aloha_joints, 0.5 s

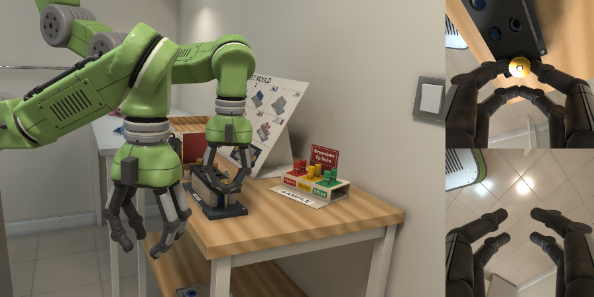R joints 11 19 -5 103 108 161 110, 495 -276 74, 0 0 -100, 98 -21 0, 28, tips 18 -22 147, 18 22 147, -18 22 147, -18 -22 147. L joints -24 27 31 39 139 120 -12, 582 -29 74, 0 0 -100, 100 8 0, 19, tips 19 18 146, 18 -18 146, -18 -5 142, -18 5 142. Torso joints 825. Base. Camera 649 -741 346, -11 96 -26, 99 12 4
[-0.424, 0.480, 0.539, 0.679, 2.432, 2.091, -0.205, 0.15, 0.019, 0.018, 0.146, 0.018, -0.018, 0.146, -0.018, -0.005, 0.142, -0.018, 0.005, 0.142, 0.186, 0.334, -0.087, 1.803, 1.887, 2.815, 1.916, 0.22, 0.018, -0.022, 0.147, 0.018, 0.022, 0.147, -0.018, 0.022, 0.147, -0.018, -0.022, 0.147, 0.825, 0.000, 0.000, 0.000]

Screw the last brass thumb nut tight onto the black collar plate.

[-0.428, 0.453, 0.572, 0.679, 2.427, 2.096, -0.357, 0.04, 0.018, -0.010, 0.132, 0.018, 0.021, 0.124, -0.018, 0.019, 0.127, -0.018, -0.021, 0.126, 0.186, 0.333, -0.087, 1.804, 1.888, 2.814, 1.917, 0.23, 0.018, -0.022, 0.147, 0.018, 0.022, 0.146, -0.018, 0.022, 0.147, -0.018, -0.022, 0.147, 0.825, 0.000, 0.000, 0.000]
